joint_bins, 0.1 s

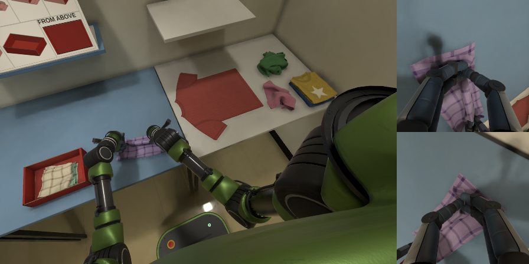R joints -25 1 95 -5 -39 168, 570 -37 30, 36 -8 -93, -79 -56 -26, 0, tips 0 -7 145, 12 4 147, -12 3 146. L joints -4 2 93 30 -40 137, 613 138 30, 36 -8 -93, 79 -50 35, 0, tips 0 7 144, 12 1 145, -12 0 145. Torso joints 653. Base. Camera 94 -27 842, 46 -21 -86, -41 -91 0

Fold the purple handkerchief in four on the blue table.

130 131 126 135 119 126 1 128 128 128 128 128 128 128 128 128 127 132 125 122 118 135 0 128 128 128 128 128 128 128 128 128 128 128 128 128
